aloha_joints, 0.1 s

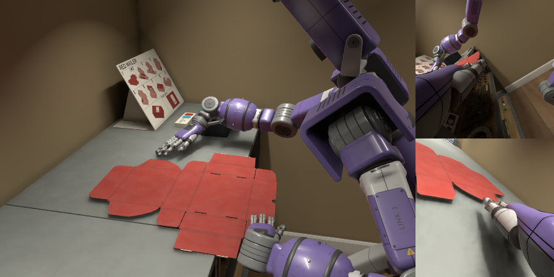R joints 82 26 -21 52 81 -75 -62, 651 -198 772, 4 27 -96, 51 82 25, 29, tips 56 104 74, 27 144 97, 4 153 102, -17 145 97. L joints -9 42 21 130 100 -69 -75, 257 195 749, 8 -36 -93, -20 91 -37, 30, tips 56 -104 74, 26 -144 97, 5 -154 101, -17 -145 97. Torso joints 329. Base. Camera 97 992 1385, 34 -86 -37, -93 -36 0
[-0.161, 0.724, 0.371, 2.277, 1.747, -1.210, -1.309, 0.31, 0.056, -0.104, 0.074, 0.026, -0.144, 0.097, 0.005, -0.154, 0.101, -0.017, -0.145, 0.097, 1.425, 0.457, -0.359, 0.904, 1.408, -1.312, -1.090, 0.31, 0.056, 0.104, 0.074, 0.027, 0.144, 0.097, 0.004, 0.153, 0.102, -0.017, 0.145, 0.097, 0.329, 0.000, 0.000, 0.000]

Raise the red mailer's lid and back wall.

[-0.152, 0.718, 0.346, 2.252, 1.733, -1.204, -1.329, 0.31, 0.055, -0.105, 0.075, 0.026, -0.143, 0.097, 0.004, -0.154, 0.101, -0.017, -0.145, 0.097, 1.424, 0.457, -0.359, 0.905, 1.408, -1.311, -1.088, 0.30, 0.056, 0.104, 0.075, 0.027, 0.143, 0.097, 0.004, 0.153, 0.102, -0.017, 0.145, 0.097, 0.329, 0.000, 0.000, 0.000]
